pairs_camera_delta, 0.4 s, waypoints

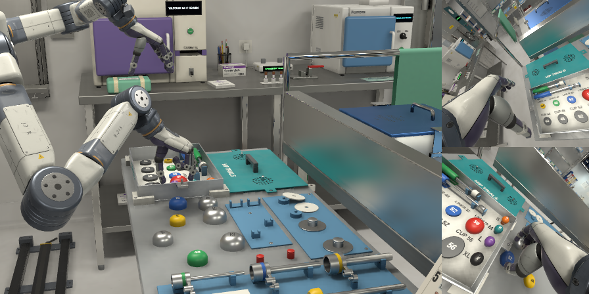R -108 74 1327, 0 96 29, 96 -9 27, 35, tips 15 12 124, 15 81 125, 6 44 74, -10 40 66, -21 39 59. L -202 -225 1552, 1 96 29, -88 14 -45, 96, tips 15 12 123, 21 -106 124, 4 -106 125, -13 -107 122, -28 -104 102. Base. Camera 526, -1 -96 -29

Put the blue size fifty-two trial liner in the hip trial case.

R: position x=+1 y=+30 z=-12 rotation rx=-0.1 ry=+3.4 rz=+1.0 grip=+1 thumb thumb_x=+0 thumb_y=+1 thumb_z=+0 index index_x=+0 index_y=+0 index_z=+0 middle middle_x=+0 middle_y=-1 middle_z=+0 ring ring_x=+0 ring_y=+0 ring_z=+0 little little_x=+0 little_y=+0 little_z=+0 | L: position x=+0 y=+0 z=+0
